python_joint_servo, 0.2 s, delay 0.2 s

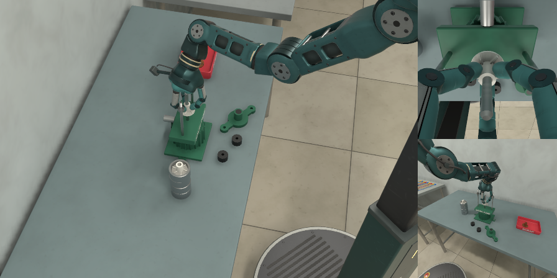R joints -19 34 53 40 -84 94, 521 226 169, 0 0 -100, 21 -98 0, 13, tips 0 -15 152, 13 8 152, -12 7 152. Torso joints 833. Base. Camera -369 773 1363, 50 -35 -79, -57 -82 0
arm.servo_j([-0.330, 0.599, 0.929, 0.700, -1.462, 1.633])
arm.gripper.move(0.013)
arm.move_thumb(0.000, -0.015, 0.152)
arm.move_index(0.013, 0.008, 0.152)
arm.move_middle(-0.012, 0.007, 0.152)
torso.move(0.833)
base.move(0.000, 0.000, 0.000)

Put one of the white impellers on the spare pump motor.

arm.servo_j([-0.330, 0.652, 0.671, 0.727, -1.303, 1.492])
arm.gripper.move(0.000)
arm.move_thumb(0.000, -0.007, 0.149)
arm.move_index(0.003, 0.002, 0.147)
arm.move_middle(-0.002, 0.001, 0.147)
